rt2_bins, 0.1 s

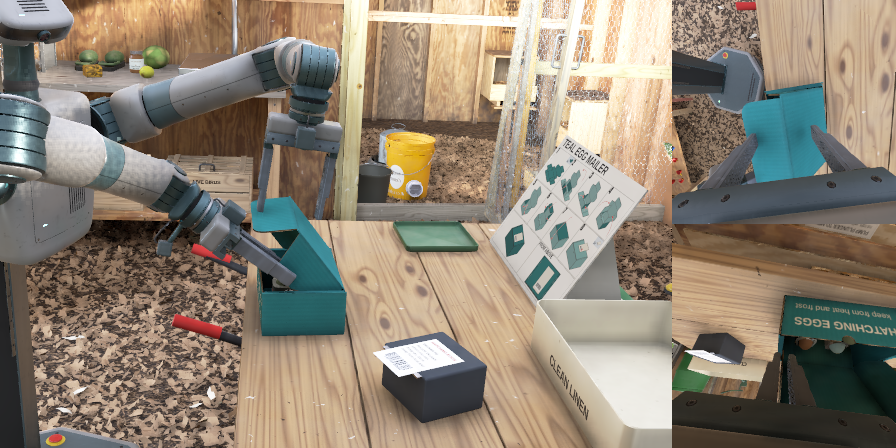R 631 -100 962, 73 31 -61, -38 93 2, 13. L 598 8 1045, -13 -5 -99, 91 39 -14, 95. Base. Camera 1038 -1306 1510, -24 91 -33, 96 27 5

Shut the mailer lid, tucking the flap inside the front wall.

0 125 127 130 128 128 128 228 128 128 128 128 128 128 65 128 128 128
